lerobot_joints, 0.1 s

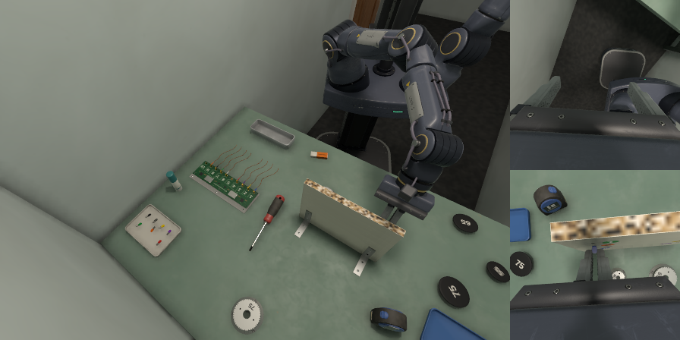R joints -38 79 -63 39 26 59 34, 732 -41 138, 45 -19 -87, -39 -92 1, 7. L joints 17 -10 15 87 -18 101 -6, 312 333 391, 0 0 -100, 0 -100 0, 110. Torso joints 486. Base. Camera 1045 -246 770, -54 -20 -82, -24 97 -8
{"right_j1.pos": -37.9, "right_j2.pos": 79.2, "right_j3.pos": -63.1, "right_j4.pos": 38.9, "right_j5.pos": 26.0, "right_j6.pos": 59.0, "right_j7.pos": 33.9, "right_grip.pos": 6, "left_j1.pos": 16.8, "left_j2.pos": -9.8, "left_j3.pos": 14.6, "left_j4.pos": 87.2, "left_j5.pos": -17.9, "left_j6.pos": 100.9, "left_j7.pos": -6.1, "left_grip.pos": 100, "t1.pos": 486.4, "forward.pos": 0.0, "left.pos": 0.0, "turn_left.pos": 0.0}

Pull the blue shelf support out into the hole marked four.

{"right_j1.pos": -38.0, "right_j2.pos": 79.2, "right_j3.pos": -63.2, "right_j4.pos": 38.9, "right_j5.pos": 26.0, "right_j6.pos": 59.0, "right_j7.pos": 33.9, "right_grip.pos": 0, "left_j1.pos": 16.8, "left_j2.pos": -9.8, "left_j3.pos": 14.6, "left_j4.pos": 87.2, "left_j5.pos": -17.9, "left_j6.pos": 100.9, "left_j7.pos": -6.1, "left_grip.pos": 100, "t1.pos": 486.4, "forward.pos": 0.0, "left.pos": 0.0, "turn_left.pos": 0.0}
